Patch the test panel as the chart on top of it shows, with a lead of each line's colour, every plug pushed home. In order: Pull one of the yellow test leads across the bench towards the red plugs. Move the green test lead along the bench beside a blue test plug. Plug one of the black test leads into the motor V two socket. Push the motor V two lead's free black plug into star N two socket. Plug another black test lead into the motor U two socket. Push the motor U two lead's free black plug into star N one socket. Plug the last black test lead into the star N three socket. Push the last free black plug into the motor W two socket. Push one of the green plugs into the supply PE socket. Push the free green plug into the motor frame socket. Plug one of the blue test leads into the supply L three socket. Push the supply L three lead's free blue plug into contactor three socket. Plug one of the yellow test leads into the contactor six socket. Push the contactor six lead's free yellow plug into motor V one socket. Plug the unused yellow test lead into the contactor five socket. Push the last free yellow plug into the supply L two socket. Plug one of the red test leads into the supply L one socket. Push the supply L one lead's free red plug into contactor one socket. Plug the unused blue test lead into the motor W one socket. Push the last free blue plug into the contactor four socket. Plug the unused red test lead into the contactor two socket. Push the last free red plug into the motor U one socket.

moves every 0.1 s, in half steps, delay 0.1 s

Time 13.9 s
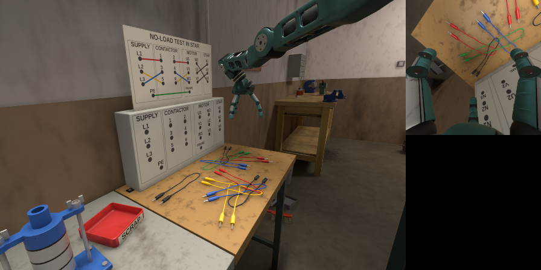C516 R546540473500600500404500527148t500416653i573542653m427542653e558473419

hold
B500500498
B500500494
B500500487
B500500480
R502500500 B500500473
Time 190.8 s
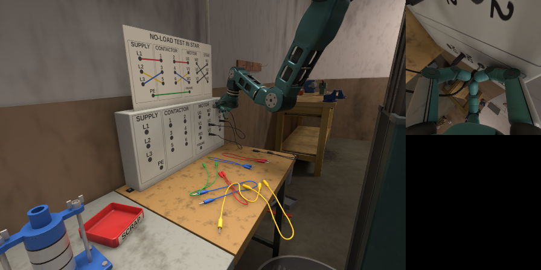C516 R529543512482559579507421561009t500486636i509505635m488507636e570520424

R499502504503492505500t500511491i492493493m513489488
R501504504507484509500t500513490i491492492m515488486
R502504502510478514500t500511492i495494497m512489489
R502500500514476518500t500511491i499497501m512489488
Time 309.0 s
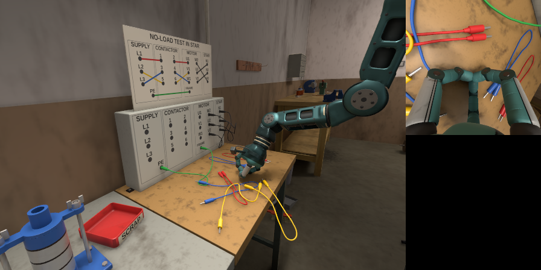C516 R537594427467585541541474587000t500491638i505503637m492505637e609516378

hold
R500498500t500503498
R500492498t500501498i499500498m501499498
R500488498t500495499i506503500m496502499
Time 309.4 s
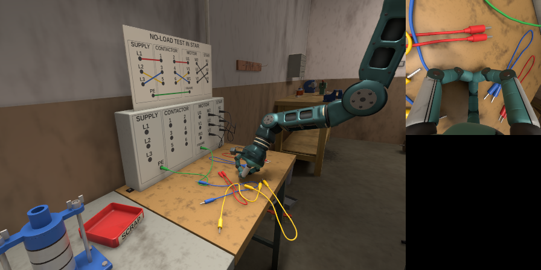C516 R537595427467585541541474587000t500491637i505503636m492505637e609516378

R500490500t500489500i512507500m491505500
Rt500489500i513508500m490506500
R500496500i509505500
R500484500
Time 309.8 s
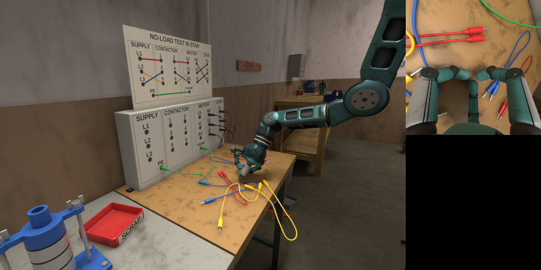C516 R537593427467585541541474588021t500480637i516509636m484509636e609516378

R500440500m499501500
R502402500
R502422500t500501500m501500500
R502468500
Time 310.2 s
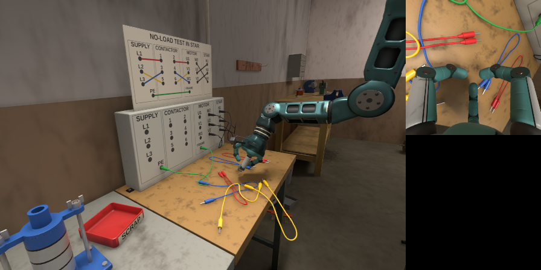C516 R537582427467585541541474588026t500478636i518510636m482511636e612517376

R500498500
hold
hold
hold
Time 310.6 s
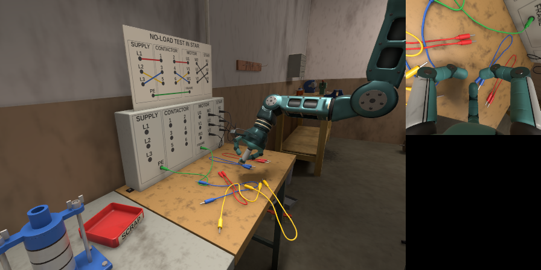C516 R537578427467585541541474587025t500479636i518511636m482510636e612517375

hold
hold
hold
R502480488500498500500
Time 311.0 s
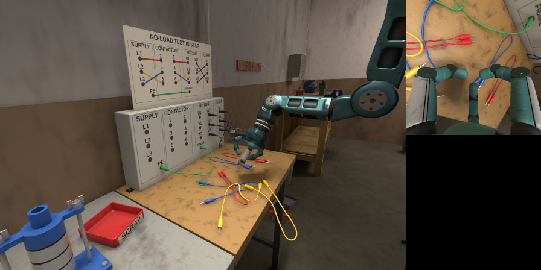C516 R537578427467585541541474587025t500479636i518511636m482510636e612517375

R498458473500494500500
R474444456500490500500
R445440448500484500500
R421446447500482500500
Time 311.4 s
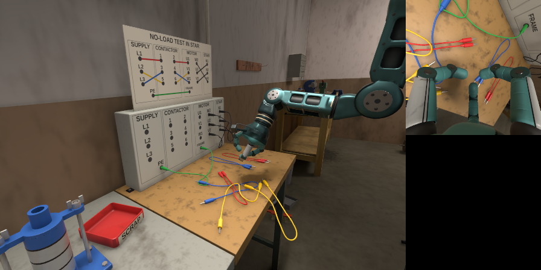C516 R534570421465585539536474589025t500479636i518511636m482510636e612517374

R410454451500482500500
R405464455500482500500
R405470457500480500500
R422482463500482500500
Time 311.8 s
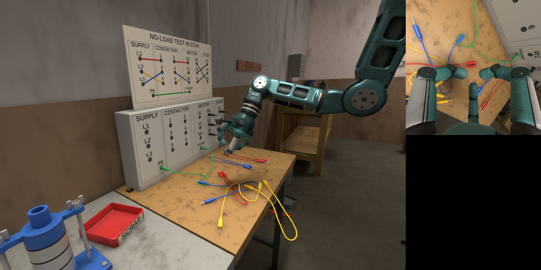C516 R518561412461585535526473593025t500479636i518511636m482510636e603515377

R445494472498486500500
R472500486
hold
hold
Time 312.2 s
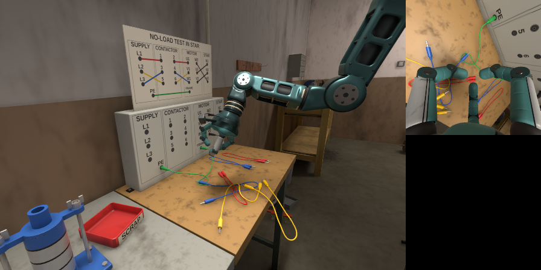C516 R505559406458585531517473595025t500479636i518511636m482510636e593513380

hold
hold
R500502500
R500510500e502510498
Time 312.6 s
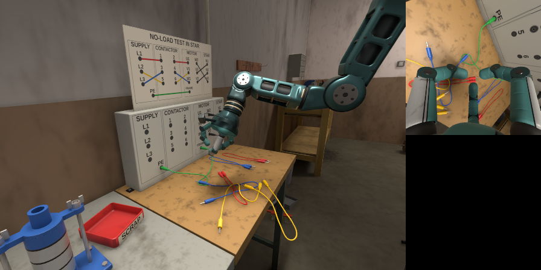C516 R505559406458585531517474595025t500479636i518511636m482510636e593513380

R500524500e502526498
R500540500e502540498
R500552500e502546498
R500558500e502546498
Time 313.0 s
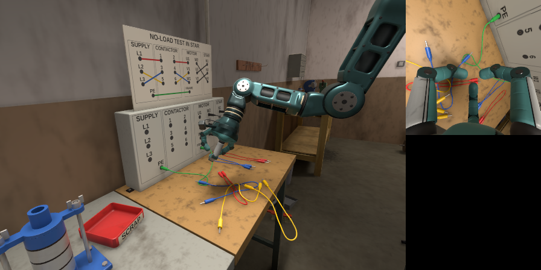C516 R505565406458585531517474595025t500479636i518511636m482510636e593517380

R500550500e502546498
R500544500e502546500
R500544500e502546500
R500542500e500546500
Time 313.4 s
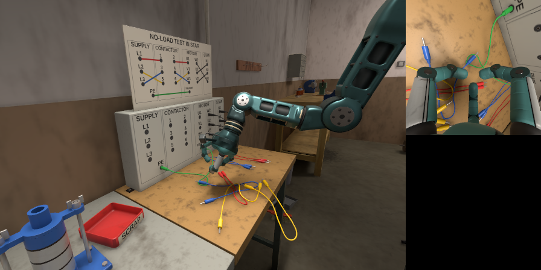C516 R505577406458585531517474595025t500479636i518511636m482510636e594529380

R500532500e500546500
hold
hold
hold
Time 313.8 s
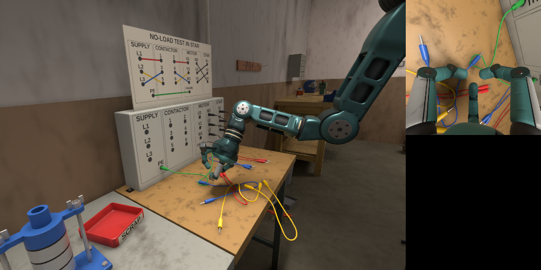C516 R505581406458585531517474595025t500479636i518511636m482510636e593535380

hold
R500502500
hold
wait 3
R489512509502496502500
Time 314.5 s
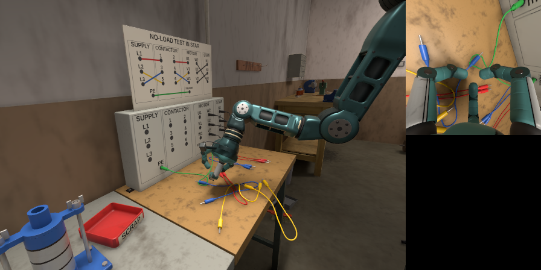C516 R505581406458585531517474595025t500479636i518511636m482510636e593535380

R477526517502490502500
R473532522500488500500
R471530522500490500500
R471530522500490500500
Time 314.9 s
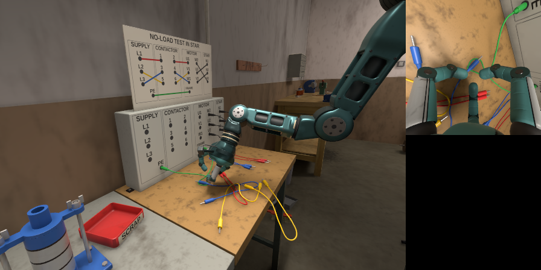C516 R502585409456585529512473596025t500479636i518511636m482510636e590533382

R475530521500490500500
R482530514
R491528507
R496524501
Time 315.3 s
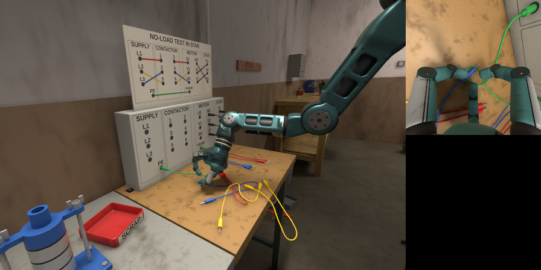C516 R496593413454585526506473596025t500479636i518511636m482510636e583530386

R498520502t500503500i498499500m502499500
R500514500t500505500i496498500m504498500
R500512500
R500512498500498500500t500504500i496498501
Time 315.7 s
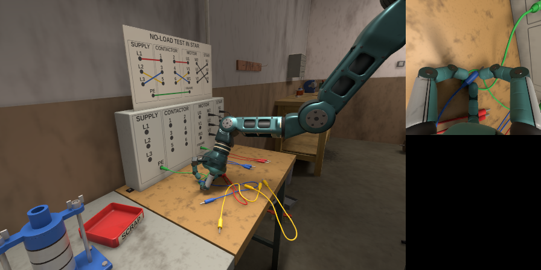C516 R496595413454585527506473596021t500482637i517510636m484509635e582529387

Rt500504500i496498501m503498502
Rt500504500i496498500
Rt500505500i495497500m498501502
Rt500501499i498499499m500500501
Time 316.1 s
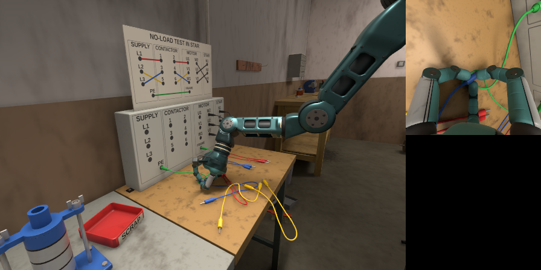C516 R496595413453584527505473596013t500485637i513507637m486508635e582529387

Rt500503497i496498498m503498499
Rt500504496i495497496m505497498
Ri495497497
Rt500505497
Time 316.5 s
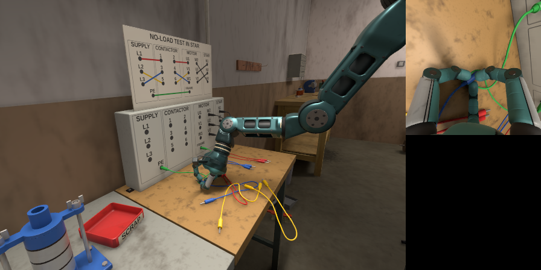C516 R496596413453584527505472596010t500486637i509505634m486508635e582529387

Ri497498499m506497498
R498504498t500506496i497498499m506496498
R498496498i497498499m507496497
R498486498
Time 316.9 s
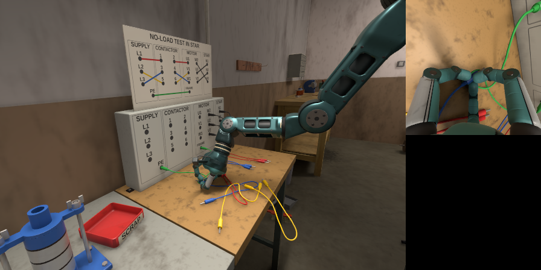C516 R496595413454584527505473596008t500486637i507504633m486508635e582529387

R500474500m507496497
R498458500t500505497i500500501m506497497
R494446497500502502500
R477428489501504504500
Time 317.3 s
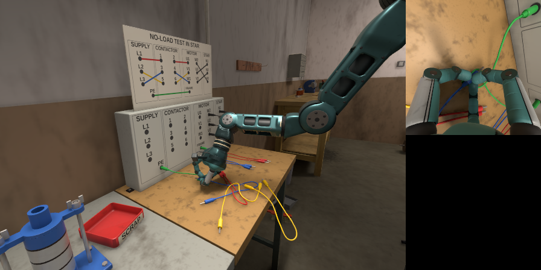C516 R496591413454585526505473596006t500487637i505503632m487508637e583530386

R458416482503504505500
R433416475503506506500m506496496
R417428470505508509500
R407444471505508509500
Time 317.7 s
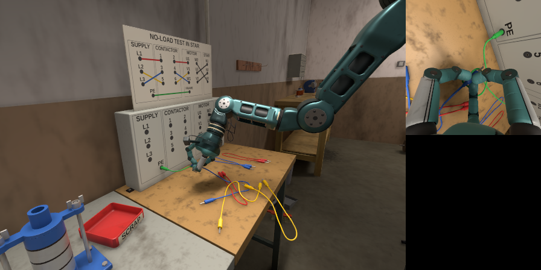C516 R486573409451582530510472595006t500487637i505503633m487508637e575526385

R401454474507508509500t500505497
R401470486505508509500i499500501m507496496
R405484499505508509500t500506496i499499500m507496495
R428496510i498499499m508495494
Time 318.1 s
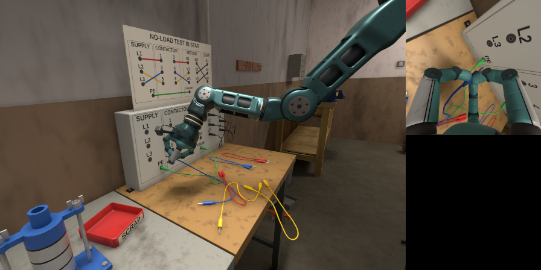C516 R468565405449578536517469593006t500487637i505503633m487508637e564518384

R456504514t500507495
R480506511
hold
hold
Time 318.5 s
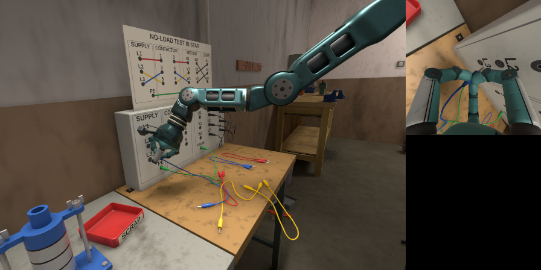C516 R457565407448577538519468593005t500488637i505503632m487508637e554508386

hold
hold
hold
R500504500
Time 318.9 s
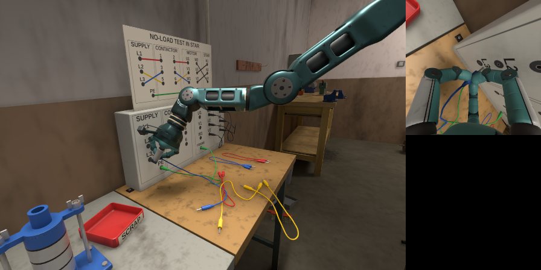C516 R457565407448577538519468593005t500488637i505503632m487508637e554507386

R500516500e502518498
R500528500e502532498
R500532500e502536498
R500516500e500520498
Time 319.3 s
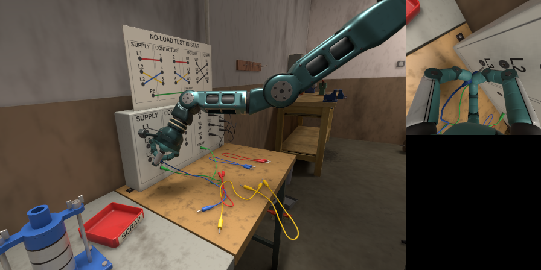C516 R457569407448577538519468593005t500488637i505503632m487508637e554512386

R500506500
hold
hold
hold
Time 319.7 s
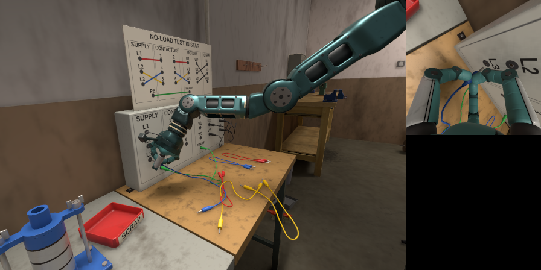C516 R457570407448577538519468593005t500488637i505503632m487508637e554513386

R500500500
hold
hold
R495500503499500494500
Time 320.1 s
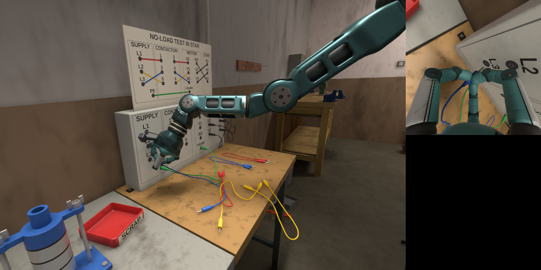C516 R457570407448577538519468593005t500488637i505503632m487508637e554513386

R491498505495500489500
R489496505495500491500
R494500503
R495500503
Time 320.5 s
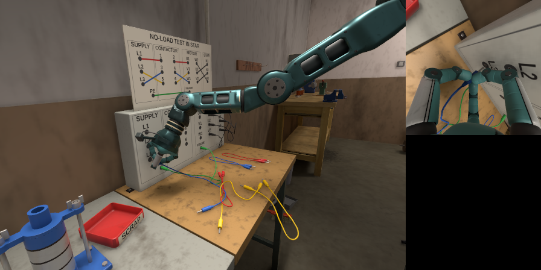C516 R455570408452580536518469593005t500488637i505503632m487508637e549505388

R495498503
R495498503
R495500503i499500500m509495493
hold
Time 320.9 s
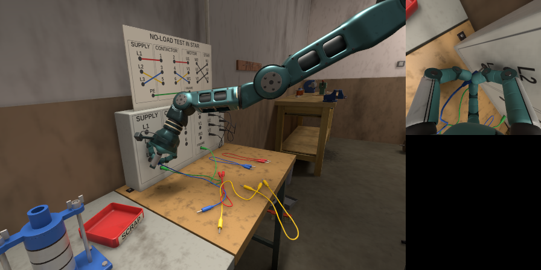C516 R455570408452580536517469593005t500488637i505503632m487508637e548503388

hold
hold
hold
hold
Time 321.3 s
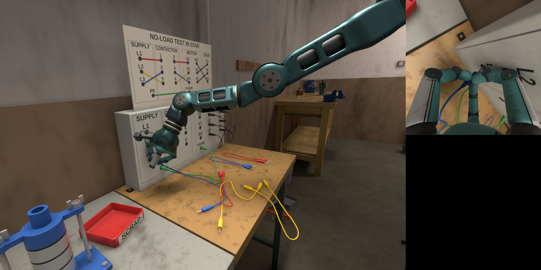C516 R454570409452580536518469593005t500488637i504503632m487508637e547502388

hold
hold
R502498498
R505498497
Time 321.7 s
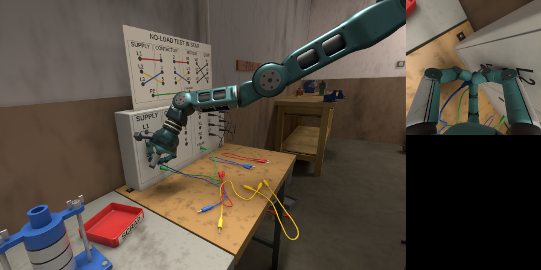C516 R454570409452580536518469593005t500488637i504503632m487508637e547503388

R503498494
R499496496
hold
R498498502
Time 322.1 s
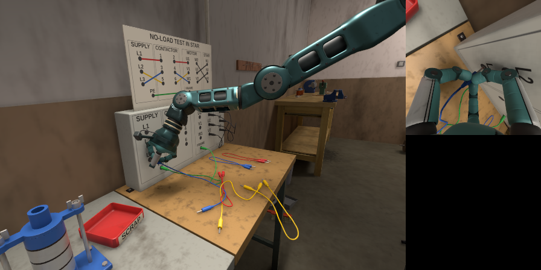C516 R455570408452580536518469593005t500488637i505503632m487508637e548504388

Ri500500501
R495498503
R495500503
hold
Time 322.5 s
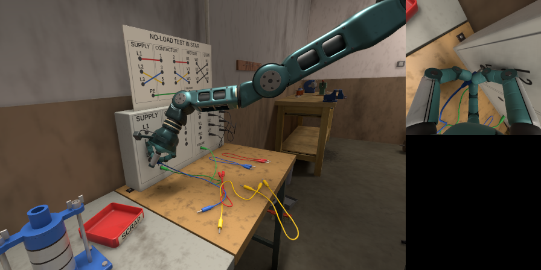C516 R454569408452580536518469593005t500488637i505503632m487508637e547503388

R498500502
hold
hold
hold
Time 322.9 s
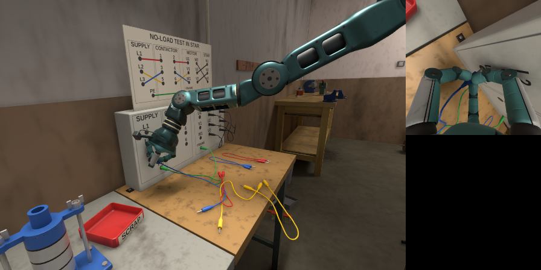C516 R454569408452580536518469593005t500488637i504503632m487508637e546501388

hold
hold
R499500504502494500500t500510492i495498498m514491488
R499500506505490505500t500515488i489494493m520488482
R499502504512492514500t500516486i488494491m521487480
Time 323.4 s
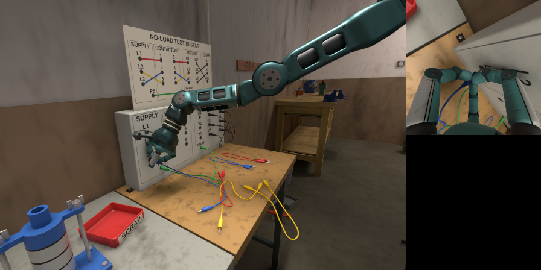C516 R454569409451579536517468593005t500488637i504502632m487508637e547502388

R500502502517496525500i490495493
R502498498522500531500t500517486i492496496m521487479
R502494498525500536500i499500503m521487479
R502494498526500534500t500517485i504503508m521486478
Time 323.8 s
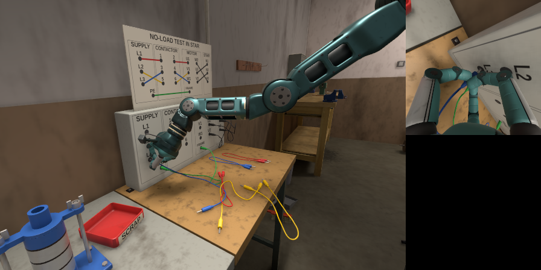C516 R453569409437564543520459589006t500488638i495497624m487508638e559519384

R500496500520500529500i506504510m521486477
R498496502508500513500i506504510m522485476
R498496502498500498500t500517484i506504510m522485476
R498496502495500493500i506504511m521485476
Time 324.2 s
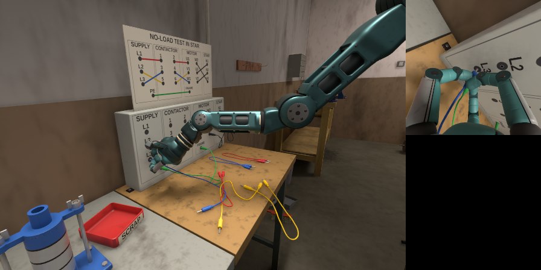C516 R453569409428549549526453585005t500488638i496498625m486508638e563523382

R500500502497500495500i506504511m521484476
Rt499517483i507505511m521484475
Rt499517483i508505512m521484474
R500500500t499517483i508506513m521484474
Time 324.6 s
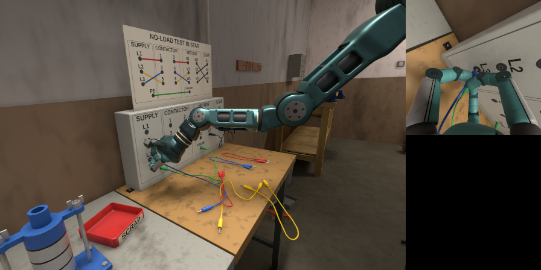C516 R453568409430553548525455586005t500488638i496498625m486508638e562522382

Rt499517483i509506514m521484474
Rt499519480i507505513m524482468
R498500498t499521478i506505512m526481465
R498502498t499521477i507505513m526481464
R496500497t499521477i508505514m525481465
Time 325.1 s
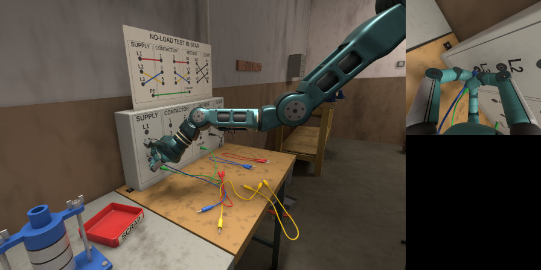C516 R453569409430553548525455586005t500489638i496497625m486508638e562522382

Rt499521477i508506514m525481465
R496498501t499519479i509506514m523482468
Rt499521477i507505513m525481465
R495500503t499521477i507505513m525481465
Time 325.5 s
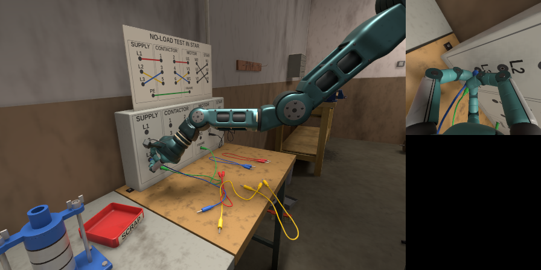C516 R453569409430553548525455586004t500489638i496497626m486508638e561522382

R495500505t499521477i507505512m525481465
R493500505t499521477i508506512m525481465
R493500507t499521477m525481465
R491498507t499521477i508506513m525480465
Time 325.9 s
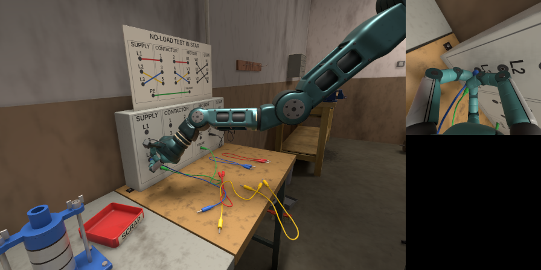C516 R453569409430553548525455586004t500489638i495497626m486508638e561521382

R489498507t499521477i508506513m525480465
Rt499521476i508506512m525480464
Rt499521476i508506512m525480464
Rt499521476i508506512m524480464
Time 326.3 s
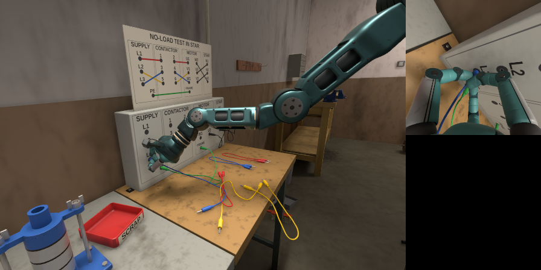C516 R452569410430553548525455586004t500489638i496498626m486508638e560520383

Rt499521476i508506513m524480464
Rt499521476i508506513m525480464
Rt499521476i508506513m525480464
R498502500500500500500t499521476i508506513m524480464
Rt499521476i508506513m524480464
Rt499521476i508506513m524480464
Rt499521476i508506513m524480464
R500500500t499521476i508506513m524480464
Rt499521476i508506513m524480464
Rt499521476i508506513m524480464
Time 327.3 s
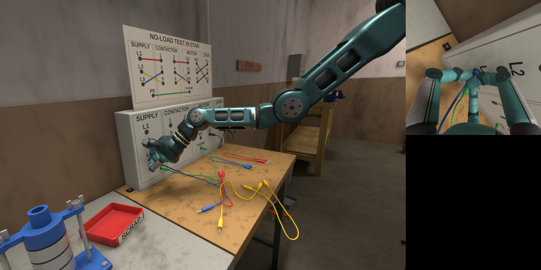C516 R452569410430553548525455586004t500489638i496498626m486508638e560520383

Rt499521476i508506513m524480464
Rt499521478i508505512m525481466
R498500500t499511490i503502506m514489486
R496500501t500499500i500500499m501500500
Ri501501500m499500500
Rt500498500i502501501m498501500
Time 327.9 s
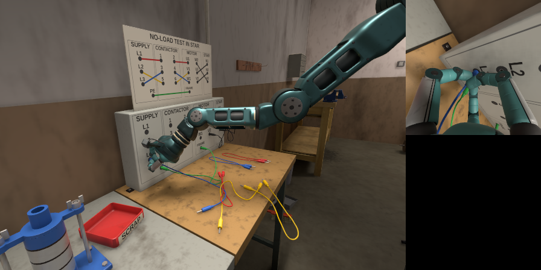C516 R452569410430553548525455586005t500488638i495497626m486508638e560520383

Rt500498500i503502502m498501500
Rt500497500i504502502m497502500
Rt500494499i516509506m494504499
Rt500495499i520512509
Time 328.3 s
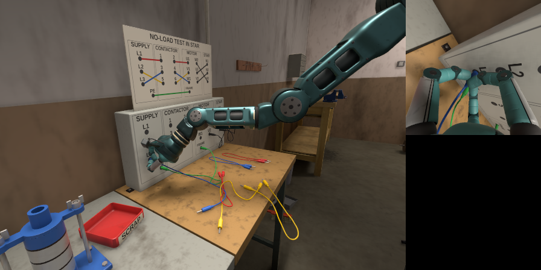C516 R451569410430553548525455586007t500485638i498499627m483510638e559520383

Rt500497499i522513510m498501499
Ri509505505m502499499
Ri503502503m504498500
Rt500501500i501501503m504498500
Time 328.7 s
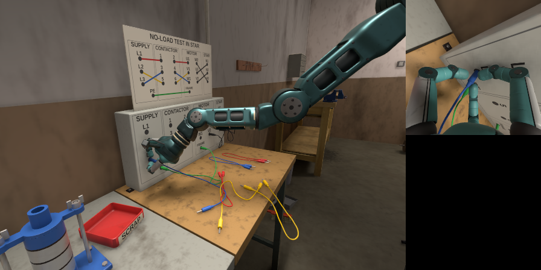C516 R452569410430553548524455586022t500481637i516509635m481511637e560520383

R500498502502500502500
R502500500503502506500i502501503
R508504497506504513500
R519510491509506521500
